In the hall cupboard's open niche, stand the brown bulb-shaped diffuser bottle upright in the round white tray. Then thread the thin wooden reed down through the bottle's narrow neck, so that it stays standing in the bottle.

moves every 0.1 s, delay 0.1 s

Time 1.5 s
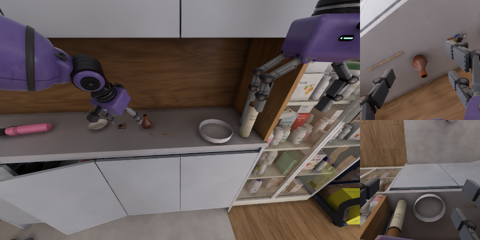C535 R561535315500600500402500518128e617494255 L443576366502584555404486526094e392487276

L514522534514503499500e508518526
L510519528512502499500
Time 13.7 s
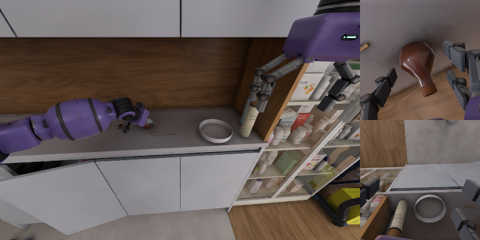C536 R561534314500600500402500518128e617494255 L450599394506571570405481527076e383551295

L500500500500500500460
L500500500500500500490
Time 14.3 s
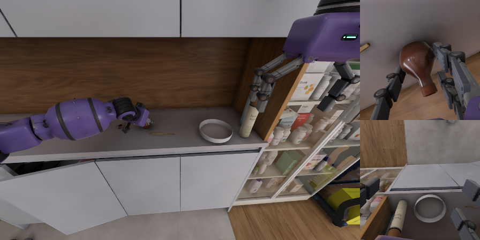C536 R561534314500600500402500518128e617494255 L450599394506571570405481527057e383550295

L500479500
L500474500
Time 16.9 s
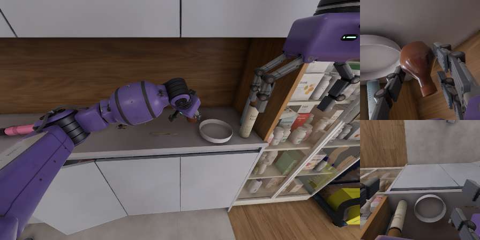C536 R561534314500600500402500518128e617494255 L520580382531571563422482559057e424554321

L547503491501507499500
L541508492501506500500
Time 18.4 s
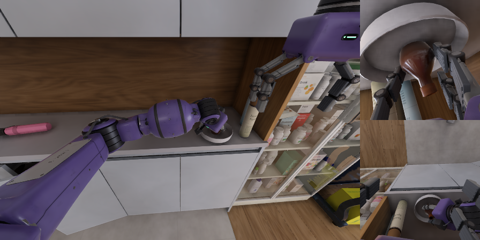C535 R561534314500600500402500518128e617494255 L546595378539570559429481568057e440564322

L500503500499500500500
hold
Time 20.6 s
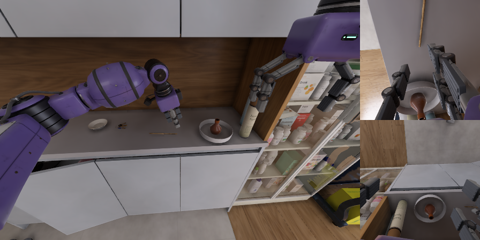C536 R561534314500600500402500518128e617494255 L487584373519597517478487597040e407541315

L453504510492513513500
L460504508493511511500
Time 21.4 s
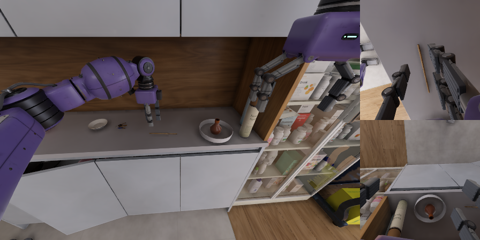C536 R561534314500600500402500518128e617494255 L463586377500600500502500600041e407538315

hold
L500502500
L500505500
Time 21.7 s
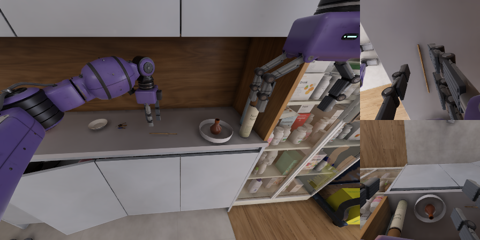C535 R561534314500600500402500518128e617494255 L463586377500600500502500600041e407538315

L500510501500500500494
L500516501
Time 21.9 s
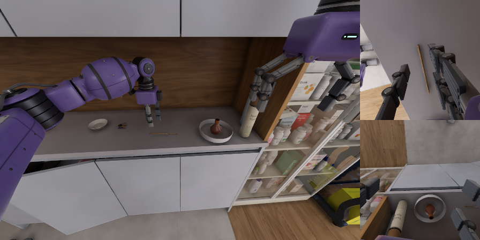C535 R561534314500600500402500518128e617494255 L463587377500600500502500600040e407539315

L500522500
L500526499
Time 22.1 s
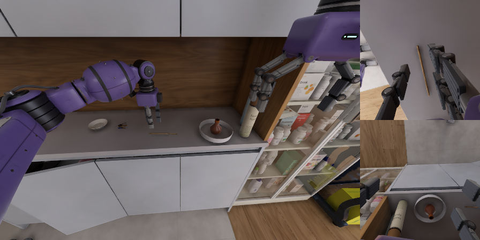C535 R561534314500600500402500518128e617494255 L463591377500600500502500600040e407541315

L501525500
L500522500
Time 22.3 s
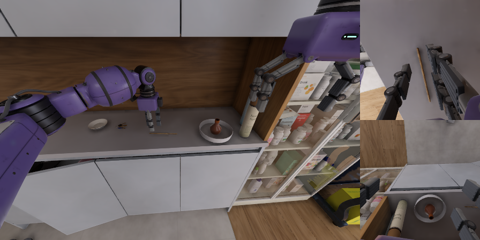C536 R561534314500600500402500518128e617494255 L463597377500600500502500600035e407544315

L500517500
L500511500
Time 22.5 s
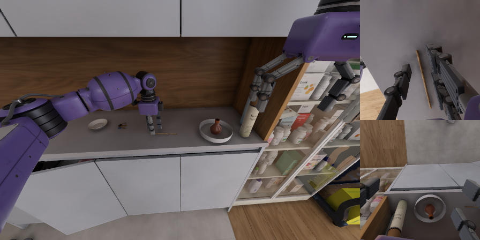C536 R561534314500600500402500518128e617494255 L463602377500600500502500600035e406545315

L500506500
L500504500
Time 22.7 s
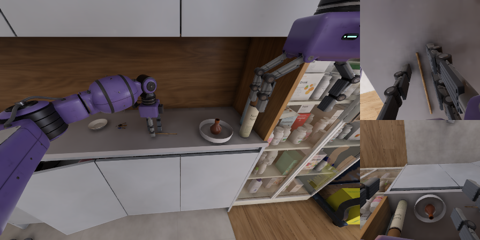C536 R561534314500600500402500518128e617494255 L463603377500600500502500600034e406546315

hold
L500502500500500500490
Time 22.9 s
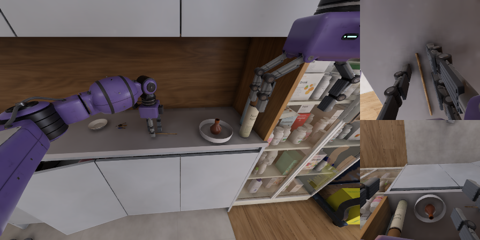C535 R561534314500600500402500518128e617494255 L463604378500600500502500600034e407546315

L500502500500500500490
L500502500500500500490
hold
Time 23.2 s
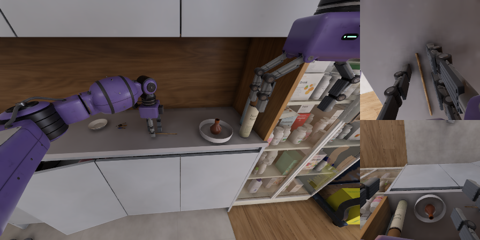C535 R561534314500600500402500518128e617494255 L463604377500600500502500600034e407546315

hold
L500502500500500500475
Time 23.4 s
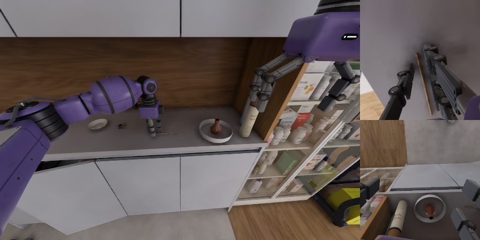C535 R561534314500600500402500518128e617494255 L463604377500600500502500600025e406546315

hold
hold
hold
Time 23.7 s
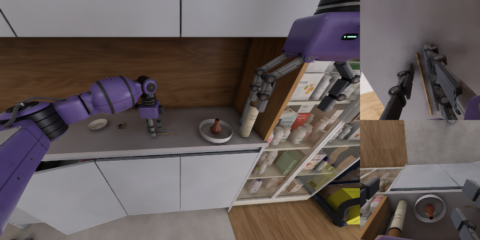C535 R561534314500600500402500518128e617494255 L463604377500600500502500600023e407546315

hold
hold
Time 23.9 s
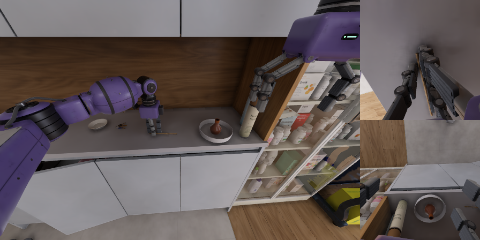C536 R561534314500600500402500518128e617494255 L463604377500600500502500600005e406546315

hold
L499499500
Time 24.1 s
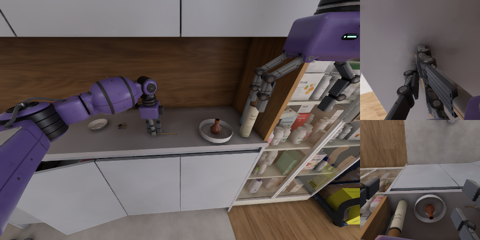C535 R561534314500600500402500518128e617494255 L463604377500600500502500600004e406546315

L499496500
L500492500
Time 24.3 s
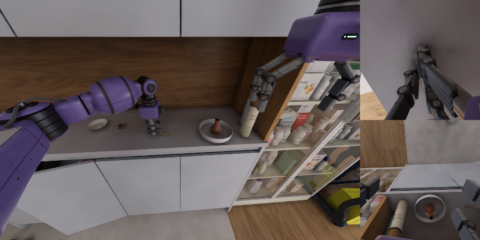C536 R561534314500600500402500518128e617494255 L463604377500600500502500600004e406546315

L501487500
L501482500
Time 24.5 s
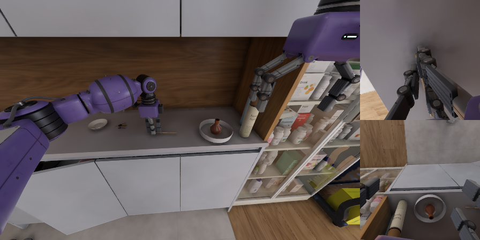C536 R561534314500600500402500518128e617494255 L463601377500600500502500600004e406545315

L500479500
L500480500
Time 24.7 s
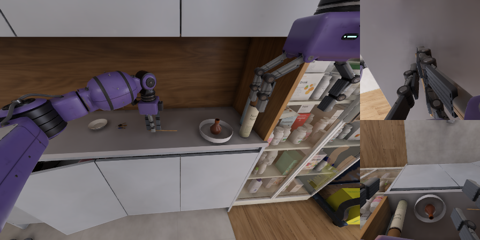C536 R561534314500600500402500518128e617494255 L463596377500600500502500600004e406543315

L500486500
L500491500
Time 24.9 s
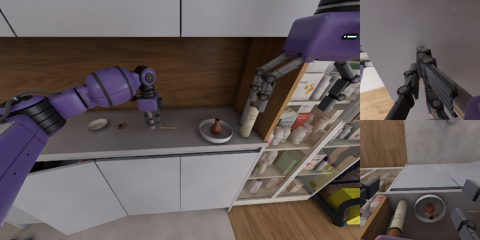C535 R561534314500600500402500518128e617494255 L463593377500600500502500600004e407542315

hold
L500499500
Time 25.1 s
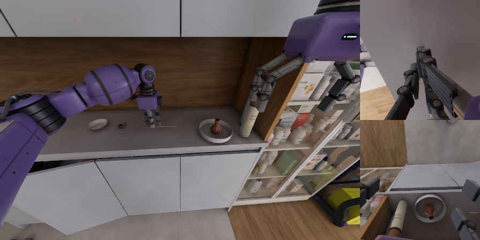C536 R561534314500600500402500518128e617494255 L463592377500600500502500600004e407541315

hold
hold
L503499500502502501500e500495500
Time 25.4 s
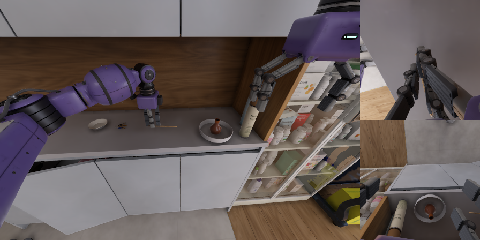C536 R561534314500600500402500518128e617494255 L463592377500600500502500600004e407541315

L506497500504504501500
L510493500507508502500
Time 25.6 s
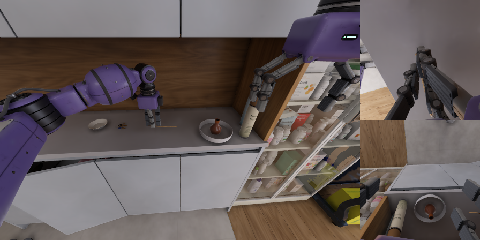C536 R561534314500600500402500518128e617494255 L464592377499600503505497600004e407540315

L515491500511511503500
L520489501515514504500
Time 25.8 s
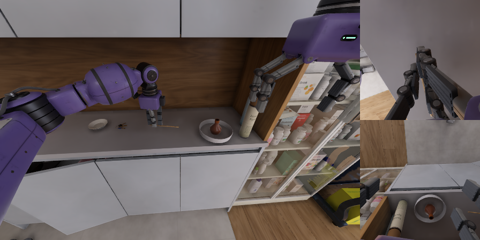C536 R561535314500600500402500518128e617494255 L467590377497599511513489598004e406539315

L524487501517517505500
L526485500518518505500
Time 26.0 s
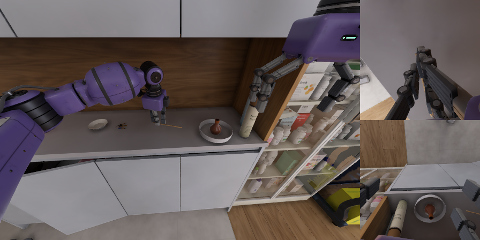C536 R561535314500600500402500518128e617494255 L473587378496597525527477594004e406538315

L527485500518518505500
L527485500518518505500
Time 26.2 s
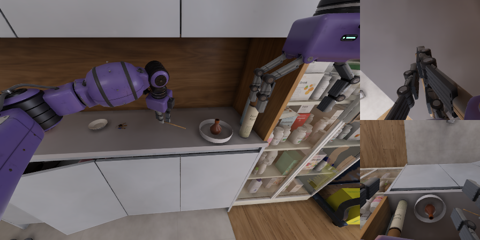C535 R561534314500600500402500518128e617494255 L479583378496592539540466585004e407538315

L527485500518519505500
L527485500519519505500
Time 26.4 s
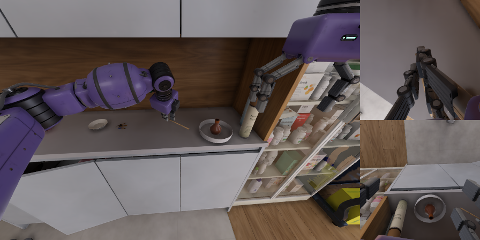C536 R561534314500600500402500518128e617494255 L485580378499585552554457572004e407537316

L526486500519518505500
L527485500518518506500
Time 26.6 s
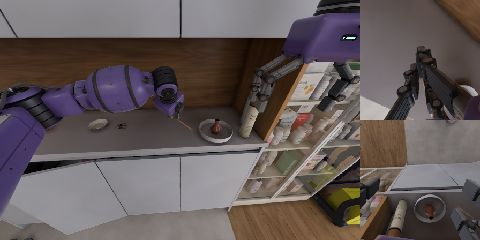C535 R561534314500600500402500518128e617494255 L491577378504577564565449557004e407537316

L527485500518519506500
L527485500519519505500e498498499
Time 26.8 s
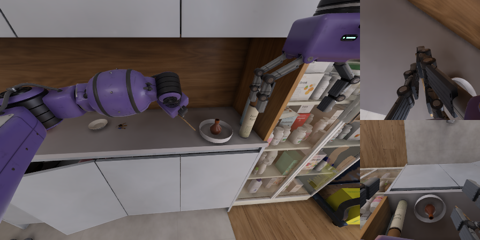C536 R561534314500600500402500518128e617494255 L497573378510568573574446540004e408537316

L527485499519519505500
L527484499518519505500
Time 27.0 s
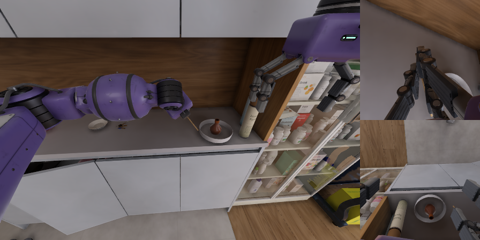C535 R561535314500600500402500518128e617494255 L503570378519557580581445520004e408537316

L528485499518519505500
L528485499519519505500
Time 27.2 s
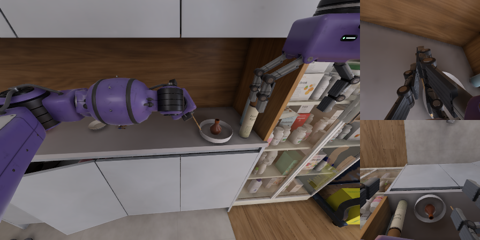C535 R561535314500600500402500518128e617494255 L509566377528546584585447501004e408538316

L527486499519518505500
L527485499519518505500
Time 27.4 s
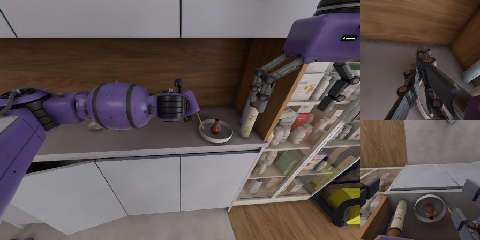C536 R561535314500600500402500518128e617494255 L515563377538535585586452481004e408539316

L527485499519519505500
L527485499518519505500
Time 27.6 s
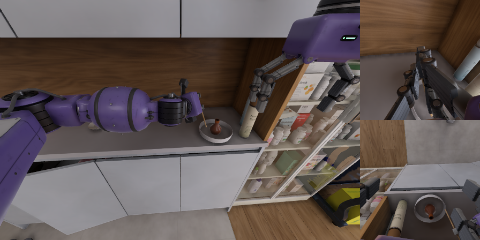C535 R561535314500600500402500518128e617494255 L522559377549525583584460462004e407540316

L527485499518519505500
L527485499519519505500
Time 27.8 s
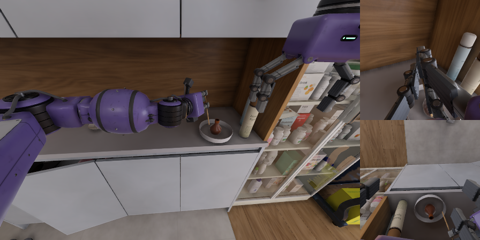C536 R561535314500600500402500518128e617494255 L528556376560516578578470446004e407541316

L526486499519518505500
L524489498517517505500
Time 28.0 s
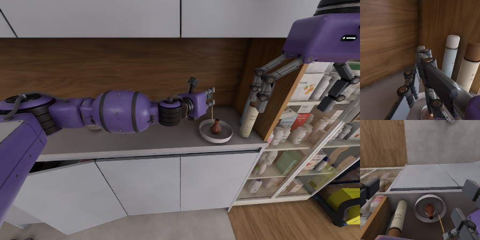C535 R561535314500600500402500518128e617494255 L534553376570507571571482432004e408542316

L521491499514515504500
L515494500510511503500
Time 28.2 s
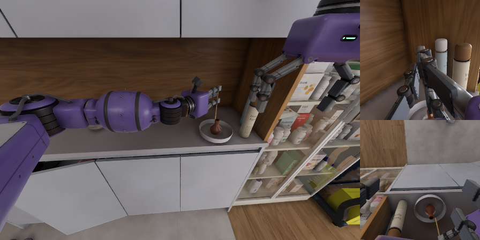C536 R561535314500600500402500518128e617494255 L539551376578502563563493422004e409543316

L510497500507507502500
L505500499504504501500
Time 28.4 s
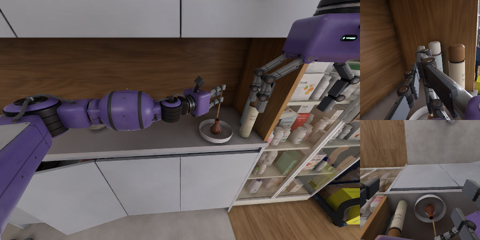C536 R561535314500600500402500518128e617494255 L541550375582500558558499419004e410544317

L502501500
hold
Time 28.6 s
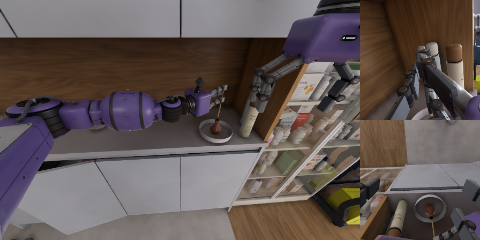C536 R561535314500600500402500518128e617494255 L541550375582500557557500418004e410545317

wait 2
L500501500
L500502500
